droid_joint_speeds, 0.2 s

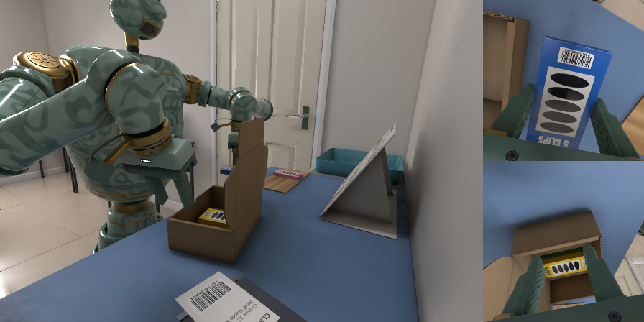R joints 62 38 -37 94 132 -133 -13, 512 -203 154, -11 40 -91, -96 -27 0, 44. L joints 82 39 -78 120 119 -121 136, 419 143 119, -1 1 -100, -27 96 1, 60. Torso joints 266. Base. Camera 841 -467 328, -55 80 -24, 82 57 2

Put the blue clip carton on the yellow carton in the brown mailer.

[0.02, 0.01, -0.01, 0.01, 0.03, -0.01, 0.02, 0.60, 0.16, -0.76, -0.09, -0.63, 0.02, -0.06, 0.17, 0.54, -0.008, 0.000, 0.000, 0.00]
